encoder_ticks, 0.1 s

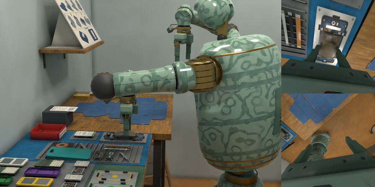R joints 132 61 -88 120 -113 135 -167, 393 -267 293, 0 0 -100, 0 -100 0, 110. L joints 95 40 -96 117 111 -100 134, 441 146 36, 0 0 -100, 44 -90 0, 55. Torso joints 242. Base. Camera -394 1418 548, 51 -83 -23, -85 -52 1
3551,2740,1046,3414,765,3584,151,110,3128,2501,959,3374,3312,910,3578,55,242,0,0,2048

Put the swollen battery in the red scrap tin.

3551,2740,1046,3415,765,3584,151,110,3143,2503,964,3364,3329,900,3568,49,242,0,0,2048
